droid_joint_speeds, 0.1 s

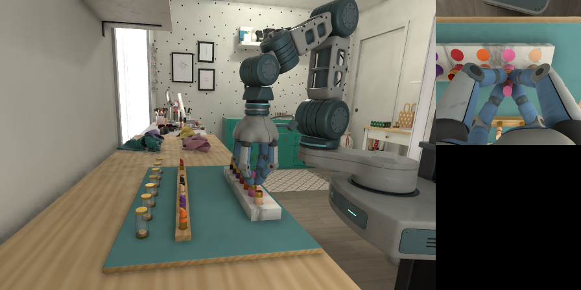R joints 34 -67 -9 137 1 52 -25, 401 34 89, 0 -1 -100, 54 84 -1, 10, tips 0 -15 157, 14 0 157, 0 14 157, -15 0 157. Torso joints 484. Base. Camera 466 597 282, 5 -98 -20, -100 -5 2

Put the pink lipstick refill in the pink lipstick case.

[-0.01, 0.00, 0.00, -0.01, 0.00, 0.02, 0.00, 1.00, 0.000, -0.040, 0.022, 0.065, 0.005, 0.034, 0.000, 0.064, 0.038, -0.060, 0.005, 0.033, -0.001, 0.000, 0.000, 0.00]
